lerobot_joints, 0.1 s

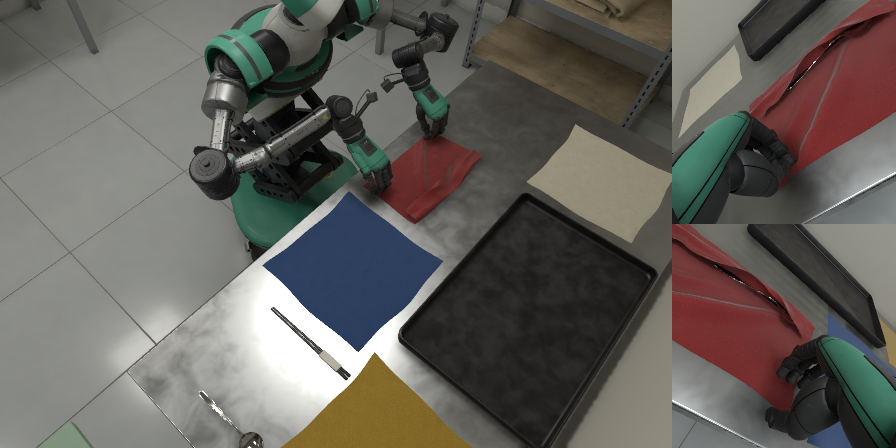R joints 90 55 -65 133 50 -91 69, 514 -130 16, 3 0 -100, 100 1 3, 37, tips 14 21 125, 21 73 125, 4 73 125, -13 73 122, -28 75 109. L joints 80 43 -55 130 43 -101 66, 512 95 14, 2 -1 -100, -100 1 -2, 0, tips 14 -52 120, 19 -56 125, 4 -52 123, -12 -52 122, -28 -54 110. Torso joints 90. Base. Camera 1022 -824 1042, -39 42 -82, 73 68 0
{"right_j1.pos": 90.2, "right_j2.pos": 55.1, "right_j3.pos": -64.7, "right_j4.pos": 132.7, "right_j5.pos": 49.9, "right_j6.pos": -91.3, "right_j7.pos": 69.3, "right_grip.pos": 38, "right_thumb_x.pos": 14.5, "right_thumb_y.pos": 20.9, "right_thumb_z.pos": 124.6, "right_index_x.pos": 21.1, "right_index_y.pos": 72.7, "right_index_z.pos": 125.3, "right_middle_x.pos": 4.0, "right_middle_y.pos": 72.7, "right_middle_z.pos": 125.4, "right_ring_x.pos": -12.9, "right_ring_y.pos": 73.4, "right_ring_z.pos": 121.8, "right_little_x.pos": -27.8, "right_little_y.pos": 75.4, "right_little_z.pos": 109.2, "left_j1.pos": 80.3, "left_j2.pos": 43.4, "left_j3.pos": -55.4, "left_j4.pos": 130.3, "left_j5.pos": 43.3, "left_j6.pos": -100.7, "left_j7.pos": 66.4, "left_grip.pos": 0, "left_thumb_x.pos": 13.9, "left_thumb_y.pos": -51.6, "left_thumb_z.pos": 119.6, "left_index_x.pos": 19.4, "left_index_y.pos": -56.1, "left_index_z.pos": 124.9, "left_middle_x.pos": 4.2, "left_middle_y.pos": -52.4, "left_middle_z.pos": 123.2, "left_ring_x.pos": -12.4, "left_ring_y.pos": -51.6, "left_ring_z.pos": 121.7, "left_little_x.pos": -28.1, "left_little_y.pos": -53.7, "left_little_z.pos": 109.5, "t1.pos": 90.5, "forward.pos": 0.0, "left.pos": 0.0, "turn_left.pos": 0.0}

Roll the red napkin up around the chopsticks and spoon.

{"right_j1.pos": 90.1, "right_j2.pos": 55.1, "right_j3.pos": -64.9, "right_j4.pos": 132.7, "right_j5.pos": 49.7, "right_j6.pos": -91.3, "right_j7.pos": 69.3, "right_grip.pos": 39, "right_thumb_x.pos": 14.8, "right_thumb_y.pos": 21.0, "right_thumb_z.pos": 124.7, "right_index_x.pos": 21.1, "right_index_y.pos": 72.5, "right_index_z.pos": 125.7, "right_middle_x.pos": 4.0, "right_middle_y.pos": 72.5, "right_middle_z.pos": 125.4, "right_ring_x.pos": -12.8, "right_ring_y.pos": 72.9, "right_ring_z.pos": 121.8, "right_little_x.pos": -27.4, "right_little_y.pos": 74.9, "right_little_z.pos": 109.1, "left_j1.pos": 80.3, "left_j2.pos": 43.4, "left_j3.pos": -55.5, "left_j4.pos": 130.2, "left_j5.pos": 43.3, "left_j6.pos": -100.7, "left_j7.pos": 66.4, "left_grip.pos": 0, "left_thumb_x.pos": 19.1, "left_thumb_y.pos": -70.9, "left_thumb_z.pos": 107.9, "left_index_x.pos": 19.4, "left_index_y.pos": -38.1, "left_index_z.pos": 116.9, "left_middle_x.pos": 4.8, "left_middle_y.pos": -47.3, "left_middle_z.pos": 120.9, "left_ring_x.pos": -12.5, "left_ring_y.pos": -51.9, "left_ring_z.pos": 121.7, "left_little_x.pos": -28.0, "left_little_y.pos": -53.6, "left_little_z.pos": 109.5, "t1.pos": 90.2, "forward.pos": 0.0, "left.pos": 0.1, "turn_left.pos": 0.0}
